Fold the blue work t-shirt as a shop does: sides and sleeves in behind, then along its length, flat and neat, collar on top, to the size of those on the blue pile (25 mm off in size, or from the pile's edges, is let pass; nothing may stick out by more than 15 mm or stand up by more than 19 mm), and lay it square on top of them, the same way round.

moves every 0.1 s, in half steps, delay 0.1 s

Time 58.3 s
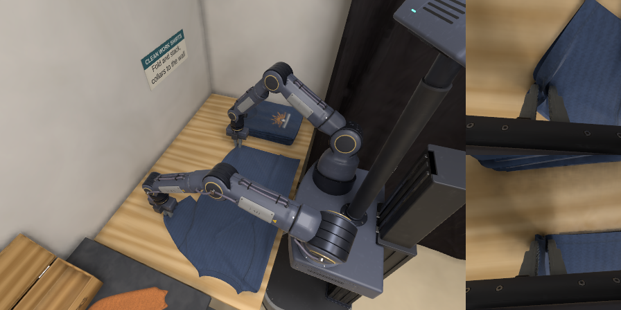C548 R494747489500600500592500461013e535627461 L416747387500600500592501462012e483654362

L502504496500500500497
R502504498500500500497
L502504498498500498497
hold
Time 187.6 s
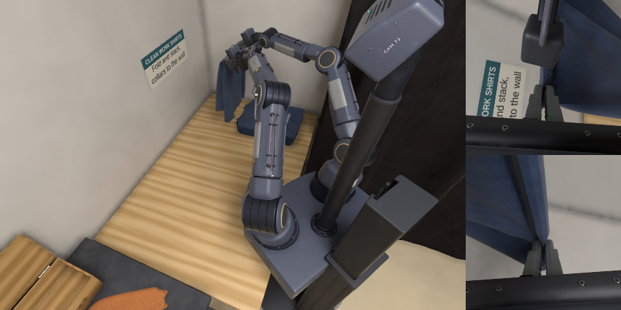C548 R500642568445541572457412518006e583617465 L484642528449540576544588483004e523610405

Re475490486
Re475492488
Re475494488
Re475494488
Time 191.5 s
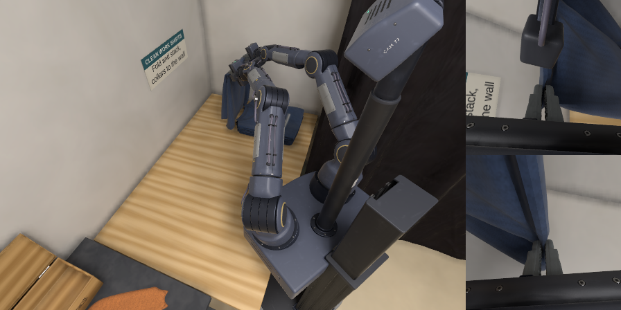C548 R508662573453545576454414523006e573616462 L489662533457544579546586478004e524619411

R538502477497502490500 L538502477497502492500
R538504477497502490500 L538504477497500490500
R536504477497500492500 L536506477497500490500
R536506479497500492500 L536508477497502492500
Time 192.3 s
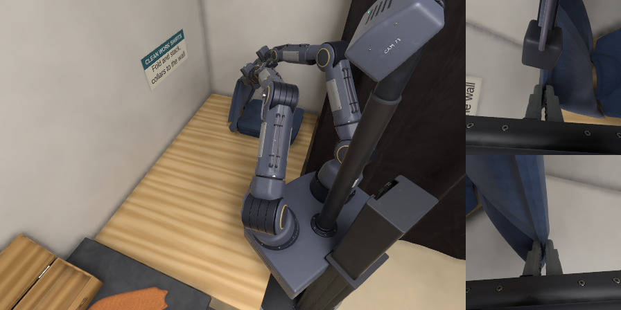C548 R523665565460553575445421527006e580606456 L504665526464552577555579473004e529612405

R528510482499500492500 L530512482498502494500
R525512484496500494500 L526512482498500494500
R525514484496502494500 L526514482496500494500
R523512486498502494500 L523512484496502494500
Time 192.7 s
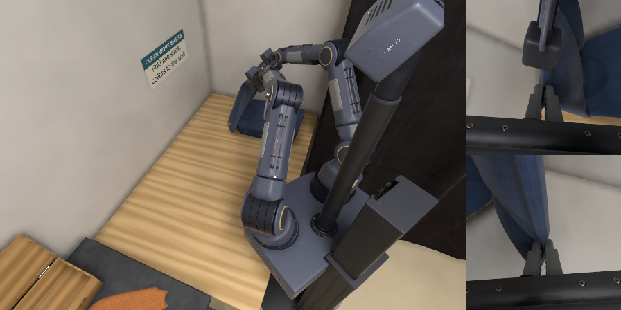C548 R530668562464557574441425529006e581603453 L510668523467555577559575471004e532611403

R519510485498500494500 L521510486498502494500
R519510487498500494500 L517510487498500494500
R519510487498502494500 L517510487498500494500
R515506489498502496500 L515508489
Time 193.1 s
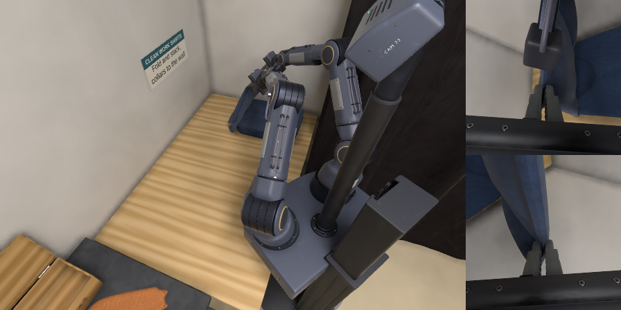C548 R533671560466559573438428530006e582602452 L514671521470557576562573470004e533610402

R511506489498500496500 L513506489498500496500
R511504491 L511506491
R509504493500500498500 L509504493
R507502493500500498500 L507504493500502498500
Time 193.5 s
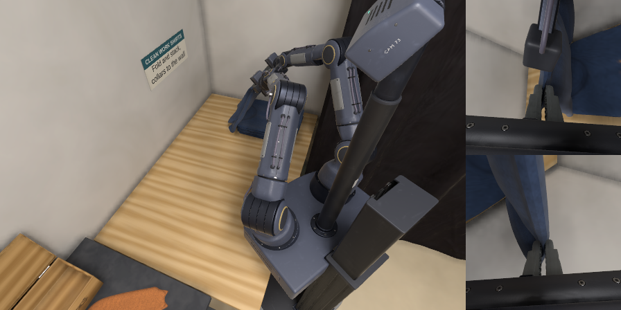C548 R537673558468561573436429531006e583601451 L517673519472559575564570469004e533609401

R504500494
R502498496500500498500 L500498494500500498500
L500498496
hold
hold
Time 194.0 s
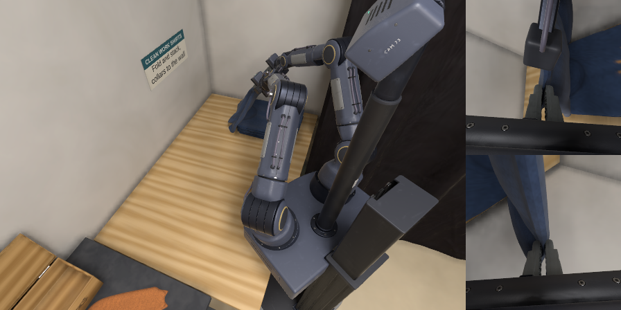C548 R538673558469561573436430531006e583601451 L518673519473560576565570468004e534609401

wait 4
R502500494500500498500 L504500494
R509504491498500496500 L509504491498500498500
R515508487498500496500 L517510487498500494500
R521514486498502494500 L521514486499500492500
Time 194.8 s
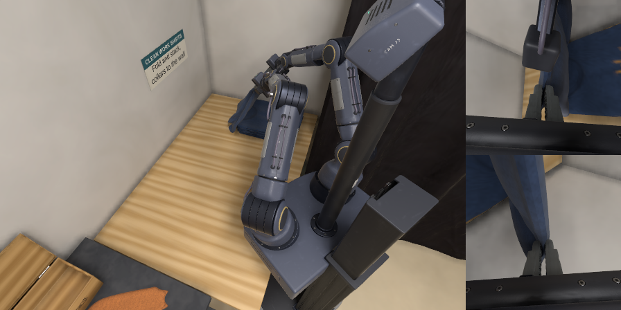C548 R539674557470562572434432532006e583601450 L520674518473560575565569468004e534609401

R528520482497502492500 L528520482497502492500
R532524480495500490500 L532526480495502490500
R538530477495500486500 L538532477495502488500
R542536477495502486500 L542536475495502486500
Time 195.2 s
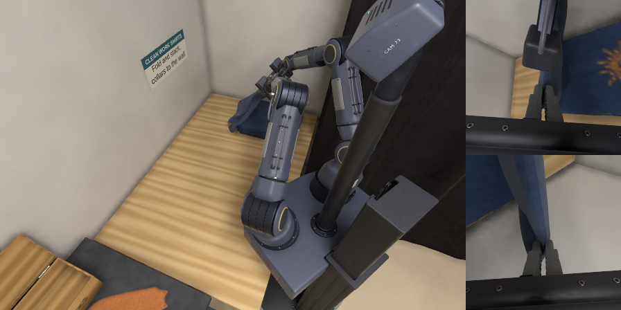C548 R545679554474566571431437534006e583600450 L525679515478564574569563466004e535609400

R544542473493502483500 L544540473493500483500
R544544473493502481500 L544544473493500481500
R544546473493502481500 L546548472493502481500
R544546473493502481500 L544548471493502481500
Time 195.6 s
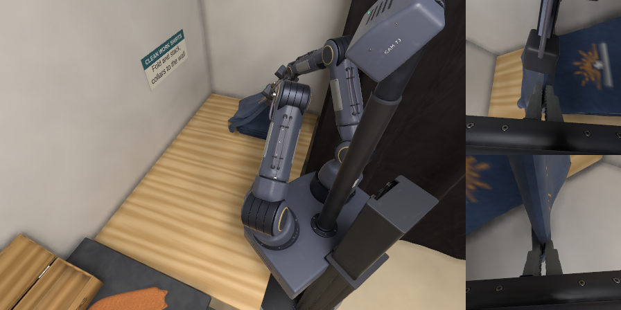C548 R554689550484572568424447537006e581599449 L535688510486569571576553463004e536609400

R544546473494502479500 L544546473494502479500
R544548473492502477500 L542546473492502479500
R542544475492502479500 L540544475492502479500
R538542477494500479500 L538542477494502479500
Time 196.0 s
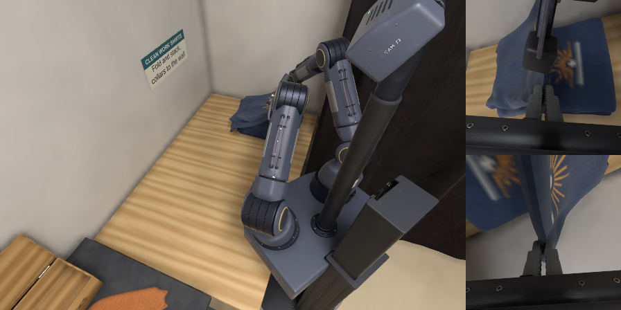C548 R562697545494576565418459540005e576601449 L543697506496573568582541460004e535610402

R536538479494500479500 L534540479494500479500
R530536480493502481500 L530536480493500481500
R523528484495502486500 L523530484495502486500
R521524488497500488500 L521526486497502490500
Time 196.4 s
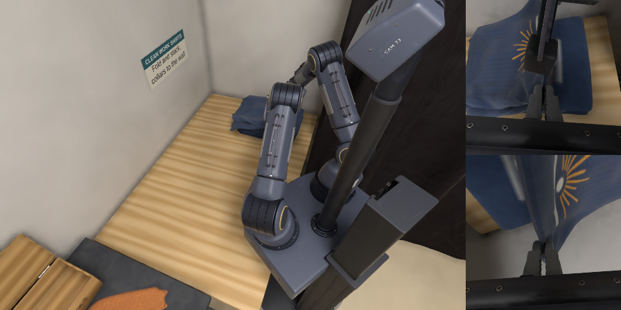C548 R570707541506579561414474543005e570604450 L551707502508576564587526458004e532612404

R515516489497500492500 L515516489497500492500
R511512491 L509510493496500494500
R504506494498500498500 L504504494
hold
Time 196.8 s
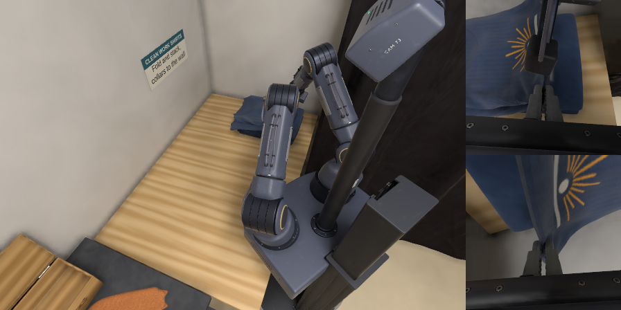C548 R573711540510580559412479543005e567606451 L554711501512577562588521457004e530614406

L500498496
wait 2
R498494498 L498496498
R496490500502500500500 L496492500502500502500
R492486501502500502500 L492488501
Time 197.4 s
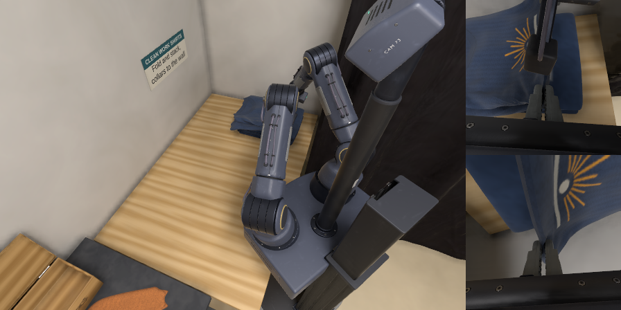C548 R573711540510580559412479543005e567607451 L554711501512577562588521457004e530614406

R490484501502500504500 L490484501502500504500
R488482503502500506500 L486482503502498506500
R484480505502498506500 L486478503502498506500
R481476507504498506500 L484476505502500506500
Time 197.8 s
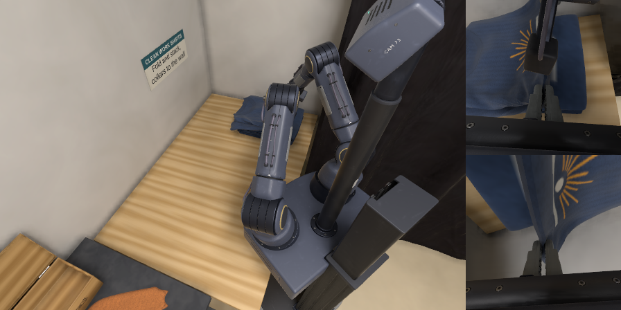C548 R572709540508580559413477543005e569605450 L552709501510577563587523457004e531613405

R479472506504500506500 L479474506503500508500
R477470506503500508500e506492494 L477472506503498508500
R475466508503500510500e512490495 L477466506503498508500
R473464508503498510500e516490495 L473464508503498510500
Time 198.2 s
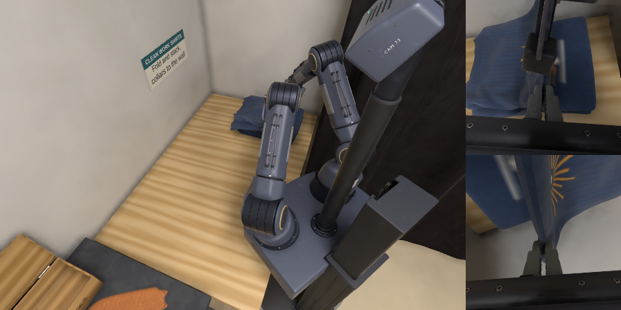C548 R567703543503579561414471542005e571603449 L548703503505576564586529458004e531611404

R471462510503498510500e516490497 L471462510503500512500
R469460510503498512500 L471460510505500512500
R467458511505500512500 L469458512505498512500
R467456511505500512500 L465456511505498512500
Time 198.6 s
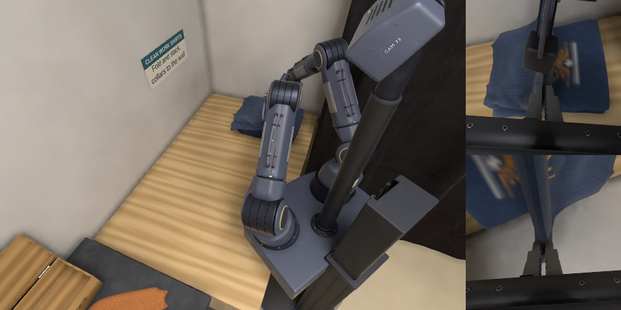C548 R561696545496578563416463540005e575601448 L542696506499575566584537459004e531609402

R463452511505498514500 L463454511505498512500
R463450513505498514500 L461452513505498514500
R461450513507498515500 L461450513505500516500
R457448515507498517500 L457446513507500517500
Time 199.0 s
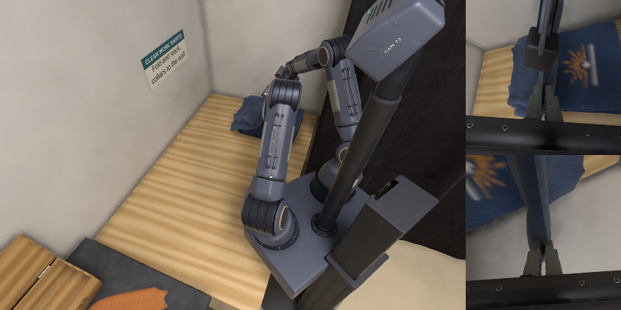C548 R555688548489576565419455539005e578599447 L536688508492573568581545462004e530607400

R455448512507500517500 L455446512507498515500
R455444512507500517500 L455446514507498515500
R453442512507498515500 L455444514507498517500
R455442514505498514500 L453442512505498516500
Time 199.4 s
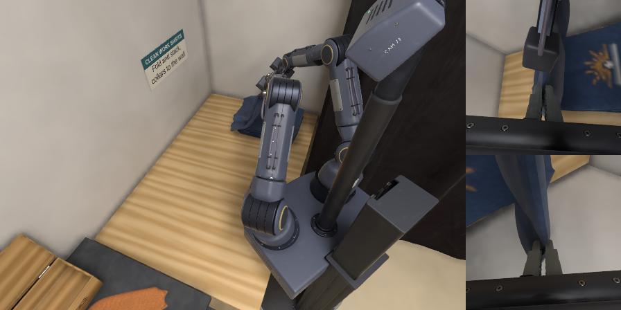C548 R545676551479570568426443536005e580597446 L526676512483568571575556464004e529604398

R453440514505498516500 L453442512505498516500
R451438514507498519500 L449440514507498517500
R451436512507498517500 L449436514507498517500
R451436510507500517500 L449434510507500517500
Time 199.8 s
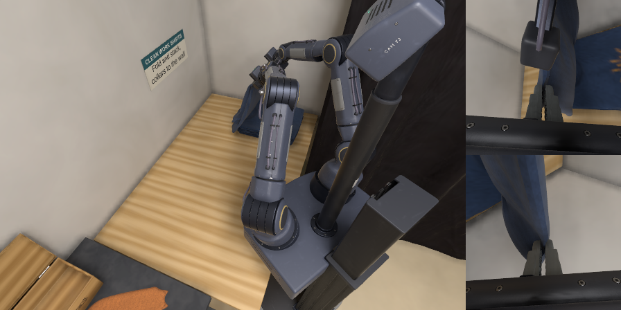C548 R535664555471565570432434533005e581597446 L516664516474563573568566467004e527603397

R451438506505500514500 L451438508505500514500
R452436500505500512500e478502494 L450438502505500512500
R456436492503500510500 L452438496503500510500
R456436478503502508500 L449436480503502508500
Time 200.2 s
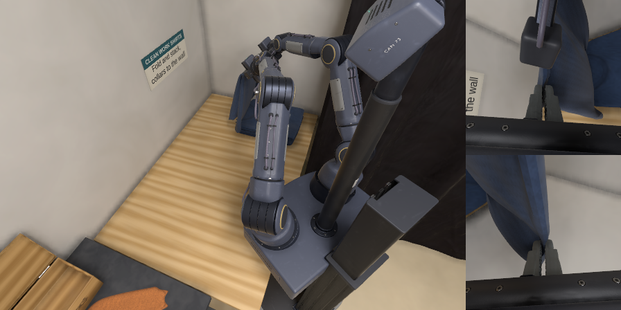C548 R525652557464560572439427531005e579598446 L506652518468558575561574470004e523602396

R459442463504504506500 L451442466502504506500
R464458449502506504500 L458460454
R473476440500506500500 L464478445498506500500e474466454
R484490430496508498500 L471490437496508498500
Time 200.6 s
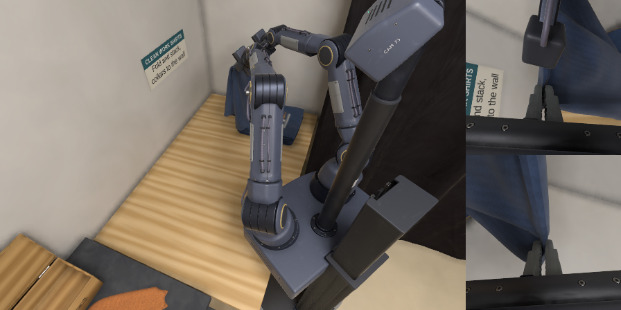C548 R517641552463557574443423530005e575594439 L497641514467555577557577470004e517596389

R488494425496508496500 L475492432496508496500
R490494421494510494500 L478496428496510494500
R492496419495510492500 L480496428494510494500
R496498421495510492500 L481498432493510493500
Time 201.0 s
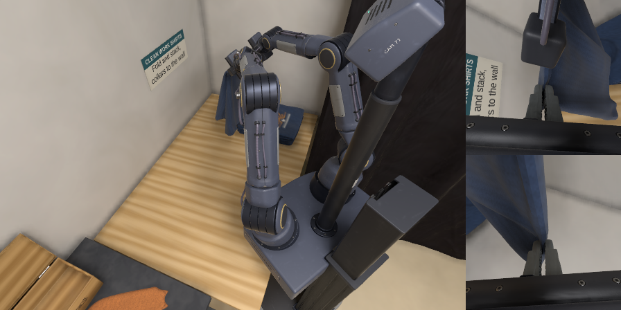C548 R514639536469559574443426536005e572589426 L491639499473558577557574464004e510588377

R500498428494510494500 L485498437493510493500
R501498432493510493500 L487498439494510494500
R501500436493510493500 L491498443494508494500
R505500438494510494500e488496453 L494500447494508494500
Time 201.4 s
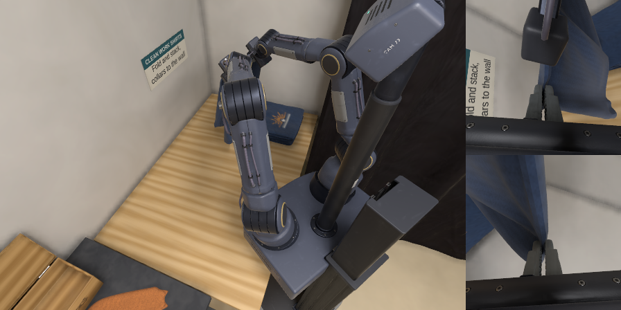C548 R513639521477564573442430543005e570586414 L487639486482562576557570457004e500585365

R507502442494510494500e490498455 L498502452493508493500
R508502444494508494500e495498461 L500502452493508493500
R510502449494508494500 L502502456494508496500
R512504449492508495500 L503502458494508496500
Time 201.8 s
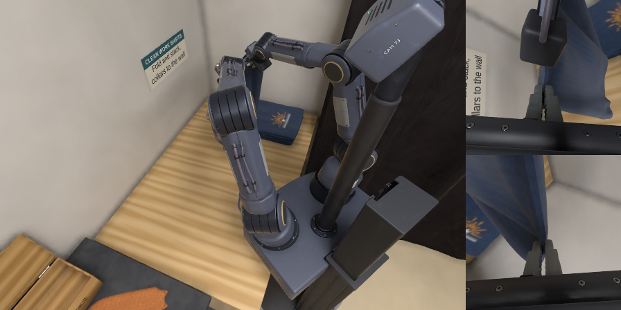C548 R514639509485568572442435549005e569585404 L486640476489566574558565451003e494584355

R514504453494508496500 L505504462494508494500
R513504459494506496500 L505504464494506494500
R511502463494506496500 L505502468494506496500
R511502467494506496500 L506502472494506498500
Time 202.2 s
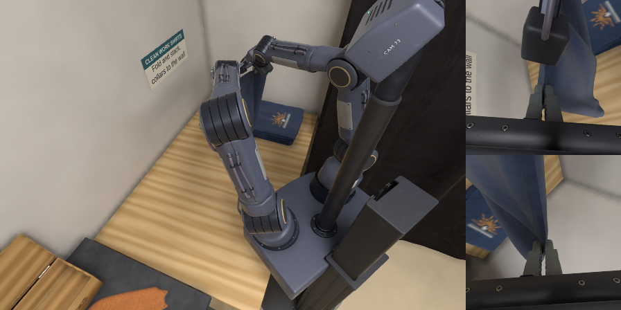C548 R517640499491571570443439554005e570584398 L486640468496569572558561445003e491583349

R510502471496506496500 L506502476496504498500
R510502475496504496500 L504502478496504498500
R510500479 L504502480496504498500
R507500483498502498500 L503502486
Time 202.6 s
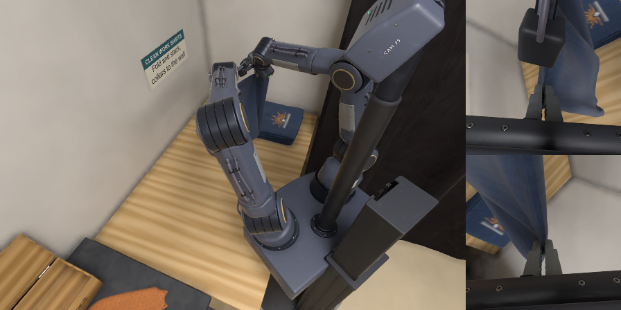C548 R518641494495573568443442558005e571584395 L487641463499571570557558442003e490584345

R505500486498504500500 L505500490498502498500
R505500492498502500500
hold
hold
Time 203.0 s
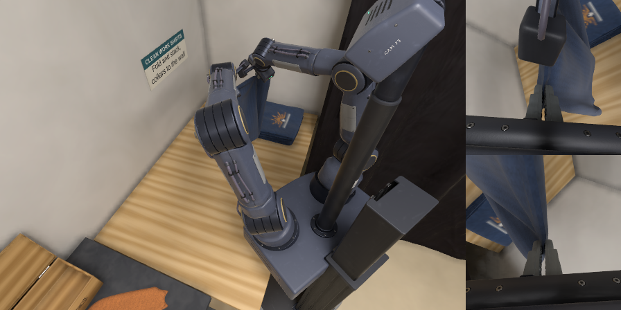C548 R519641491497574567443444560005e572584394 L488641461502572569557556440003e490584344

hold
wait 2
R504500500 L504500498
hold
L504500500
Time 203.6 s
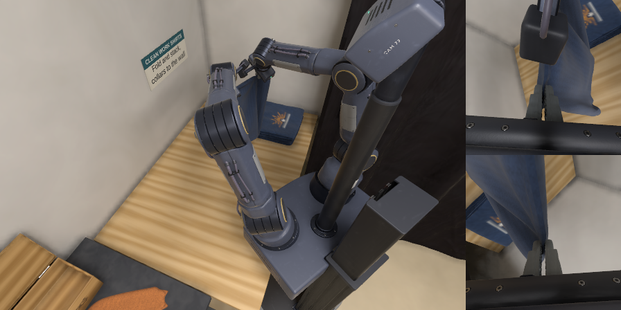C548 R519642491497574567443444560005e572584394 L488642461502572569557556440003e490584344

hold
hold
hold
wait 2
B497497506
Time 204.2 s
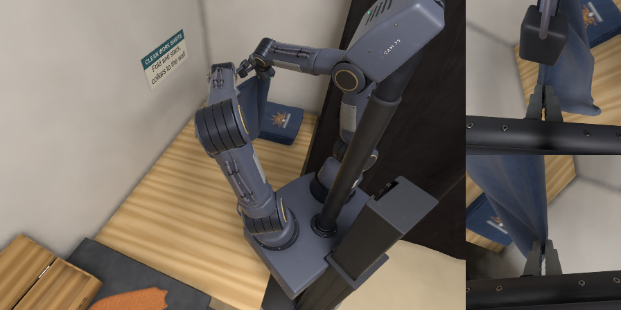C548 R520642491497574567443444560005e572584394 L488642461502572569557556440003e490584344

B491490518
B484480534
B477471549
B472465560
